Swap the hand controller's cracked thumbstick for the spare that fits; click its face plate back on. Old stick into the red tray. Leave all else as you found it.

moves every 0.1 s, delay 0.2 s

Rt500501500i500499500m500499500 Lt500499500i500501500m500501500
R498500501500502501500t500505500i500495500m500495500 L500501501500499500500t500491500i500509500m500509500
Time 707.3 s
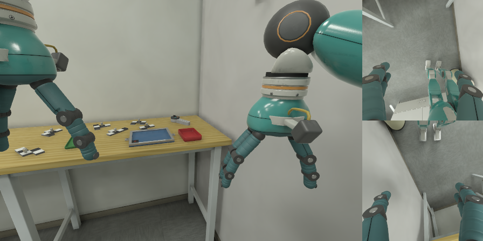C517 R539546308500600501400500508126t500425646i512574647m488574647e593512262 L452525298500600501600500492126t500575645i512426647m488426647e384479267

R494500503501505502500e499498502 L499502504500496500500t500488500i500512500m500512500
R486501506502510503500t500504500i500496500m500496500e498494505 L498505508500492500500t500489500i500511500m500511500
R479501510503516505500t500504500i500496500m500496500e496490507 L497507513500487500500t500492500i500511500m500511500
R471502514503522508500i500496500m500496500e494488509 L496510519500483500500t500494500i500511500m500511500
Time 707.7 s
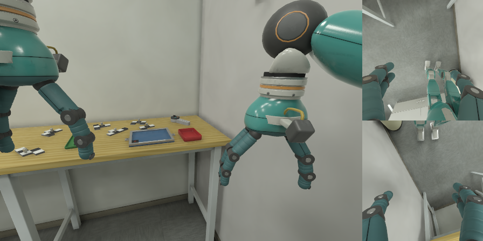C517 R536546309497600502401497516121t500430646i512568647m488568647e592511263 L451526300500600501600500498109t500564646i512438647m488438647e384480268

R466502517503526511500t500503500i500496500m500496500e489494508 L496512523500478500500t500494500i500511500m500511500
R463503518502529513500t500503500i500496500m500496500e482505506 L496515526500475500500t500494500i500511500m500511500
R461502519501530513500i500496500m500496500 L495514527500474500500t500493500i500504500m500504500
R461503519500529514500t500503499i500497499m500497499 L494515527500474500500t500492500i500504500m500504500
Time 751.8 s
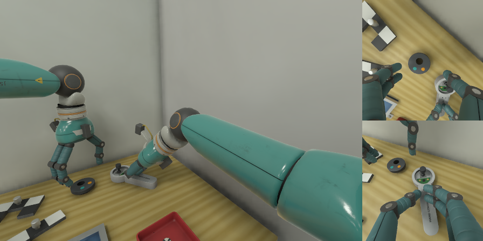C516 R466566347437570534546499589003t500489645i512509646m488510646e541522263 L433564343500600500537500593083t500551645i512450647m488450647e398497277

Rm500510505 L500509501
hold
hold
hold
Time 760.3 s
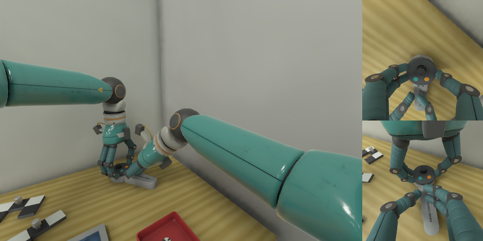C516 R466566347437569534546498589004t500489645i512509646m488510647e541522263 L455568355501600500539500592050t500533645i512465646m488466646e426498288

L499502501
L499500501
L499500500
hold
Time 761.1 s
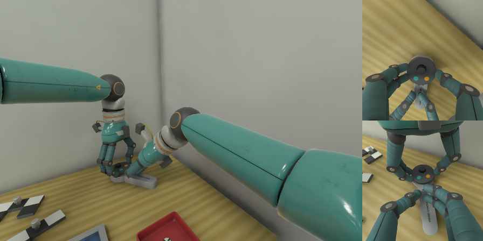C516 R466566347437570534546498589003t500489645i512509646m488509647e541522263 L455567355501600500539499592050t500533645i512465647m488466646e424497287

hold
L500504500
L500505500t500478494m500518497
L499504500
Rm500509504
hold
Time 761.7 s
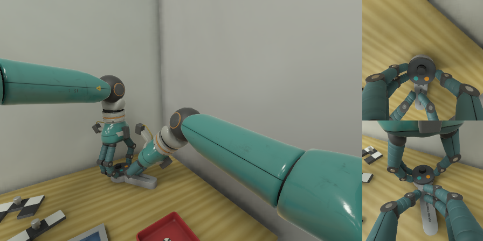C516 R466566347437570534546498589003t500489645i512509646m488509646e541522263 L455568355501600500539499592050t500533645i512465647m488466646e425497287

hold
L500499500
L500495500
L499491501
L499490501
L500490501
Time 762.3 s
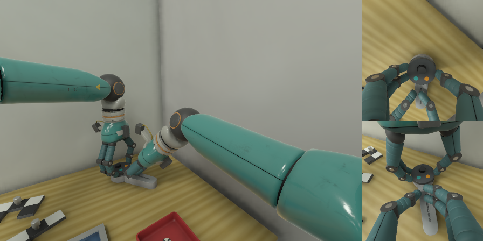C516 R466566347437570534546498589003t500489645i512509646m488509646e541522263 L455566355501600500539500592050t500533645i512465647m488466647e423496287

Rm500510504 L500493500
L500497500
hold
hold
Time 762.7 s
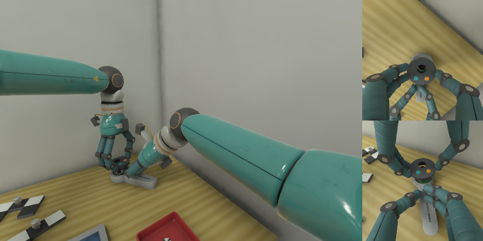C516 R466566347437570534546498589003t500489645i512509646m488509646e541522263 L455561355501600500539499592050t500533645i512465647m488466647e422495288

hold
L500501501t500479494i500518496m500517496
hold
L500500502
L500500502
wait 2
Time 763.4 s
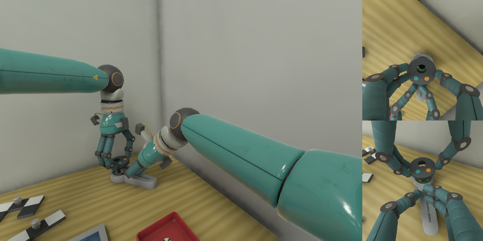C516 R466566347437570534546498589003t500489645i512509646m488509646e541522263 L455561355501600500539500592050t500533645i512465647m488466647e423494288

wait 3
L500503501t500475492i500521495m500520495
L500504501499501501500m500521495
L500506501t500474492
L501508501
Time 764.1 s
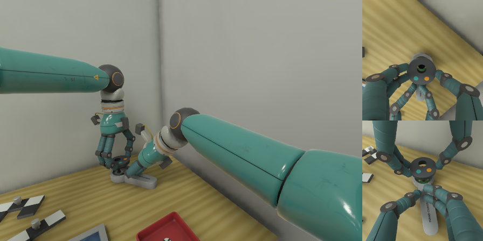C516 R466566347437570534546498589003t500489645i512509646m488509646e541522263 L455561355501600499540500592050t500533645i512465647m488466647e423494288

L500510501
L499510501
L499510501
L500510501
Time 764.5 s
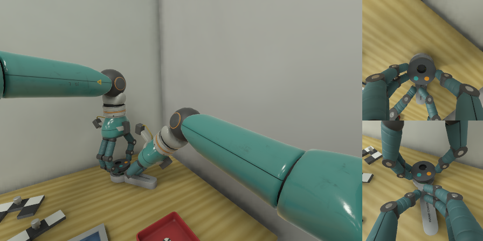C516 R466566347437570534546498589003t500489645i512509646m488510646e541522263 L455565355500600499540501592050t500533645i512465647m488466647e425496288

L500508500
Rm500510505 L500507500
L499506501
L499508501
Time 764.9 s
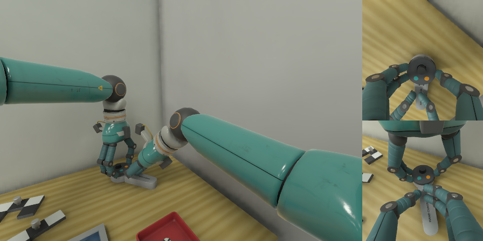C516 R466566347437570534546498589003t500489645i512509646m488510646e541522263 L455568355500600499540501592050t500533645i512465646m488466646e426497288

L499510501500500500500
Rm500510504 L499512500t500475493
L499513500
L499515500
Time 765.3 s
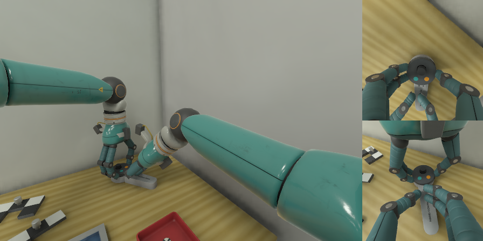C516 R466566347437570534546498589003t500489645i512509646m488510647e541522263 L455568355500600500540500592050t500533645i512465646m488466646e426497288

hold
Rm500509503 Lt500474492
Li500522496
hold
Rm500508503
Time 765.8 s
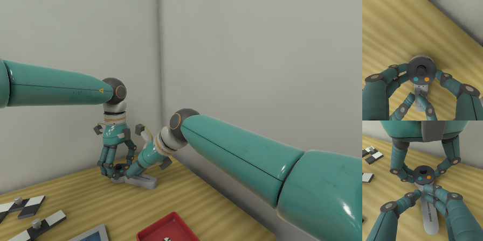C516 R466566347437569534546498589004t500489645i512509646m488511647e541522263 L455569355500600500540500592050t500533645i512465646m488466646e427498288

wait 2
Rm500507503 L499511500
L499509500
L499506500
L499503500
Rm500507504 L499501500
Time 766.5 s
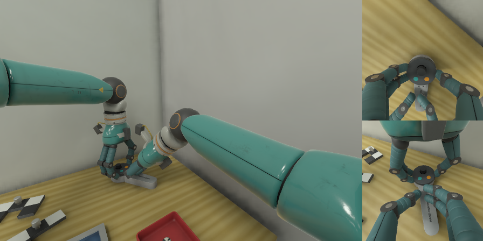C516 R466566347437569534546498589003t500489645i512509646m488510646e541522263 L455568355500600499540500592050t500533645i512465646m488466646e426497288

Rm500507504 L499500500
L499500500e499503499
hold
hold
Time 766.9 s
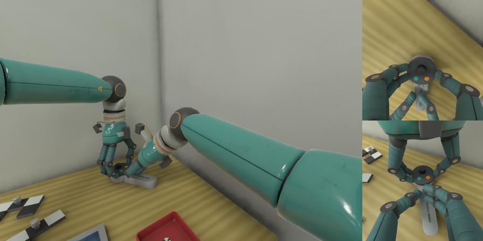C516 R466566347437570534546498589003t500489645i512509646m488509646e541522263 L455568355500600499540500592050t500533645i512465646m488466646e425498287

hold
R502510498 Lt500480495i500516497m500516497
R502507498 L499502500t500493499i500506499m500505499
R502504498m500509504 Lt500501500i500499500m500499500
R502501499 Lt500502500i500498500m500498500
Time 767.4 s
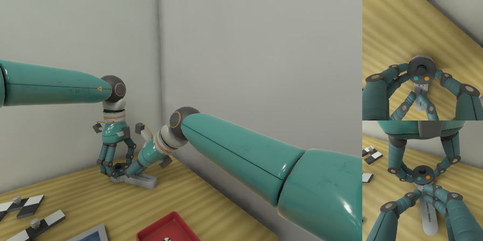C516 R466565346437570534546499589003t500489645i512509646m488510647e542522263 L455568355500600500540500592051t500534645i512465647m488466646e425498287

R502497500 Lt500502500i500497500m500497500
R501493500m500503501 L500501499t500503500i500496500m500496500
R500491499m500496498 L501496499t500507500i500494500m500493500
R500493498m500493497 L501493499i500496500m500495500
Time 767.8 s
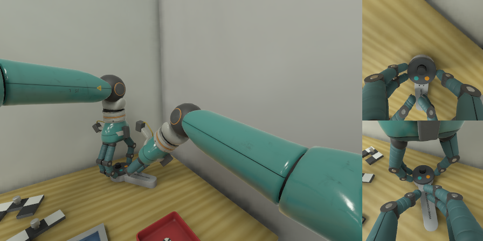C516 R467563346437571533546499589007t500489645i512509646m488517650e542522263 L455567355500600500540500592057t500537645i512462647m488463647e425497287

R500497499m500494497 L500495499
Rm500496498 L500500499
hold
hold
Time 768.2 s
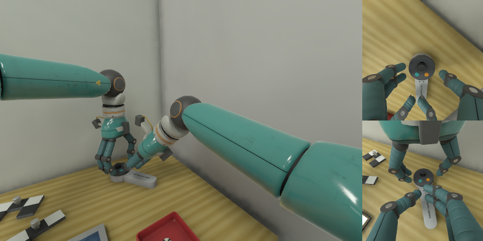C516 R467560346437571533546499589003t500489645i512509646m488510647e543522263 L455564355500600500540500592067t500543645i512458647m488458647e424496287

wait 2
R499503499 L500503498
R499504499 L500504498
hold
L500502499
hold
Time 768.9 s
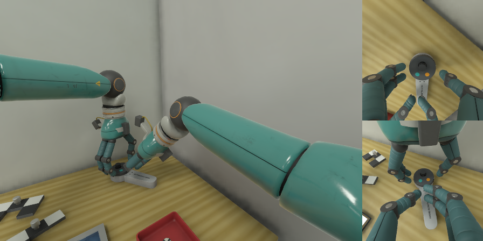C516 R467561346437571533546499589003t500489645i512509646m488510647e543522263 L455565354500600500540500592067t500543645i512458647m488458647e424497287

hold
R500500499t500492500i500508500m500508500 L499496499t500507500i500493500m500492500
R500496498t500484500i500517500m500516500 L499489499t500511500i500489500m500489500
R500491496t500483500i500517500m500517500 L498479495
R499487494t500489500 L495471490
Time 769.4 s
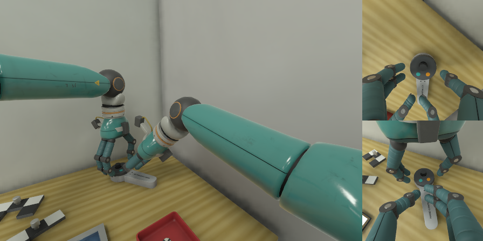C516 R467560346437571533546500589017t500482645i512516646m488516647e543522263 L455562354500600499540500592079t500549646i512453647m488452647e422496287

R499482493 L490466482
R499479492 L487465475
R499481492 L487468474m500499500
R499484494 L489473478
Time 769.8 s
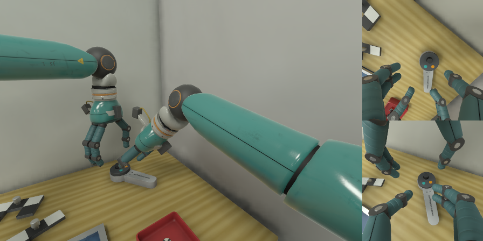C516 R466552343437571533546499589039t500471645i512528646m488528647e545523263 L451548347500600500540500592089t500554645i512448647m488448647e409490284

R499489496 L492481484
R499493498 L495488490
L498495496
hold
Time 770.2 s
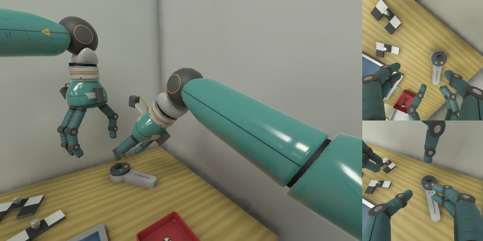C516 R466547341437571533546500589040t500471645i512528646m488528647e546523263 L447539339500600500540500592089t500554645i512448647m488447647e400487281

hold
hold
hold
hold
R500499500 L500500501
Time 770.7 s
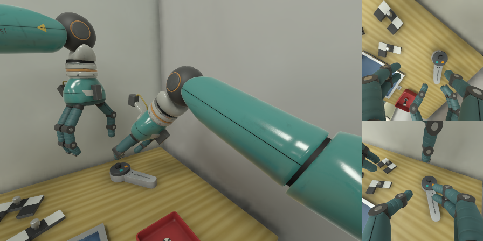C516 R466547341437571533546500589040t500471645i512528646m488528647e546523263 L447538339500600500540500592089t500554645i512448647m488447647e400487281

L500499501
hold
hold
hold
hold
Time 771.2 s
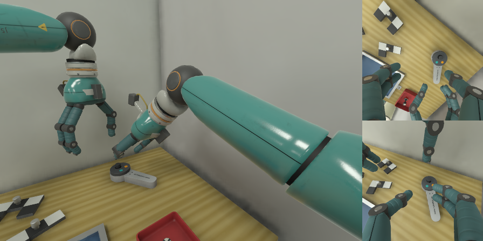C516 R466546341437571533546500589040t500471645i512528646m488528647e546523263 L447538340500600500540500592089t500554645i512448647m488447647e401486281

hold
hold
hold
hold
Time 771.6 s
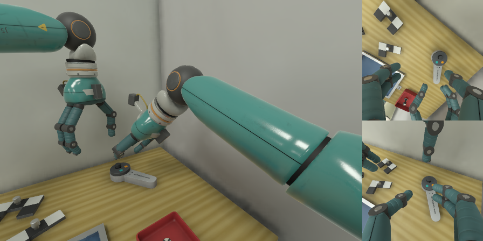C516 R466546341437571533546500589040t500471645i512528646m488528647e546523263 L447538340500600500540500592089t500554645i512448647m488447647e401486281

L500500500
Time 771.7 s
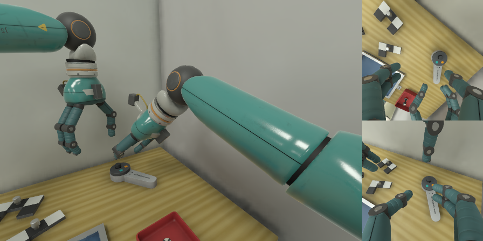C516 R466546341437571533546500589040t500471645i512528646m488528647e546523263 L447538340500600500540500592089t500554645i512448647m488447647e401486281

done
